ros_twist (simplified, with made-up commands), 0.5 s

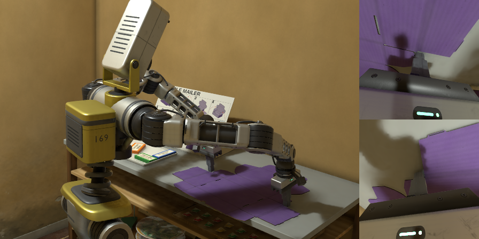R 572 -293 14, 21 2 -98, -97 -11 -22, 0. L 527 102 14, 20 -3 -98, -10 99 -5, 0. Base. Camera -667 -1367 768, 55 79 -28, 83 -56 5

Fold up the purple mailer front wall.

right_twist: {linear: {x: -0.044, y: 0.081, z: 0.000}, angular: {x: 0.00, y: 0.00, z: -0.05}}
right_gripper: {position: 0.000}
left_twist: {linear: {x: -0.021, y: 0.083, z: -0.001}, angular: {x: 0.07, y: -0.01, z: -0.04}}
left_gripper: {position: 0.000}
cmd_vel: {linear: {x: 0.000, y: 0.000}, angular: {z: 0.000}}
